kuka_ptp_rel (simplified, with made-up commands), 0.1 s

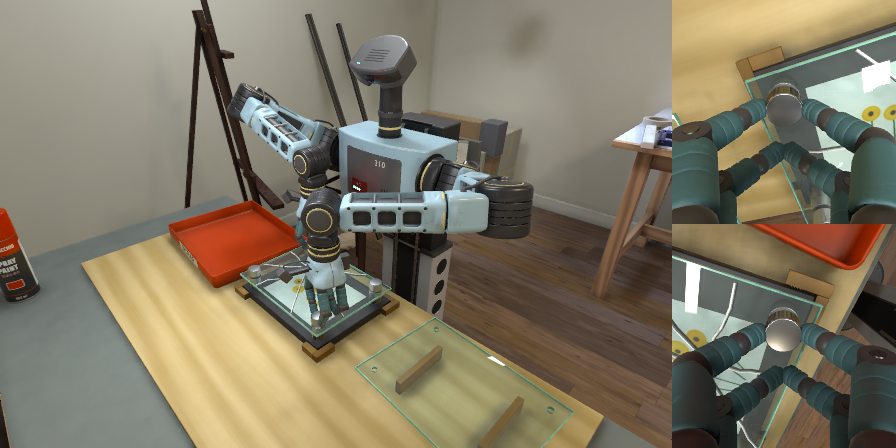R joints 125 19 -107 119 -62 71 72, 320 -4 85, 1 0 -100, -95 -32 0, 21, tips 19 -19 130, 19 19 130, -19 5 127, -19 -6 127. L joints 114 51 -108 103 -76 88 -59, 474 220 85, 0 0 -100, -31 -95 0, 22, tips 19 19 130, 19 -19 131, -19 -5 126, -19 6 126. Torso joints 724. Base. Camera 871 707 613, -58 -67 -47, -74 67 -2

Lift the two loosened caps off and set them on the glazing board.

R: PTP_REL {A1 -1.59, A2 1.17, A3 1.43, A4 0.98, A5 -1.23, A6 1.36, A7 -11.51}
R: GRIP(6.8)
L: PTP_REL {A1 0.29, A2 -0.81, A3 -0.36, A4 -0.30, A5 0.38, A6 -0.32, A7 13.05}
L: GRIP(7.5)
